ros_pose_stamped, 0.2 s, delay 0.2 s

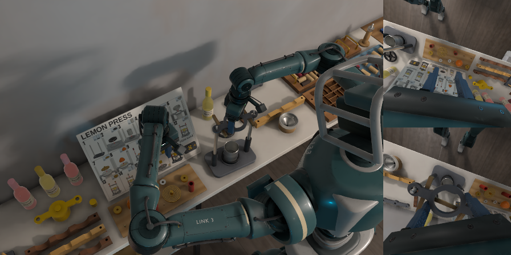R 432 48 266, 0 0 -100, -53 85 0, 83. L 401 360 331, 1 0 -100, -8 100 0, 40. Base. Camera -160 587 1321, 50 -30 -81, -53 -85 -1
right_pose: {position: {x: 0.4321, y: 0.0476, z: 0.2660}, orientation: {x: 0.277, y: -0.961, z: 0.001, w: 0.001}}
right_gripper: {position: 0.0826}
left_pose: {position: {x: 0.4007, y: 0.3601, z: 0.3314}, orientation: {x: -0.042, y: 0.999, z: -0.001, w: 0.003}}
left_gripper: {position: 0.0398}
base: {forward: 0.0000, left: 0.0000, turn_left: 0.000}

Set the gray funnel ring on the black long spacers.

right_pose: {position: {x: 0.4318, y: 0.0476, z: 0.2514}, orientation: {x: 0.277, y: -0.961, z: 0.001, w: 0.001}}
right_gripper: {position: 0.0720}
left_pose: {position: {x: 0.4005, y: 0.3601, z: 0.3314}, orientation: {x: -0.042, y: 0.999, z: -0.001, w: 0.003}}
base: {forward: 0.0000, left: 0.0002, turn_left: 0.000}
